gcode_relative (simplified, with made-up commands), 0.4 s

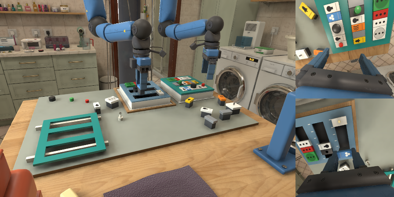R 415 16 108, 0 0 -100, 98 21 0, 43. L 330 350 123, 0 0 -100, -98 17 0, 94. Base. Camera 1164 -70 386, -90 14 -41, 14 99 2

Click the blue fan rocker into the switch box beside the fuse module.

T1 G91 G1 X-0.4 Y-0.2 Z-22.7 A0.2 B-0.1 C0.3 S30.7
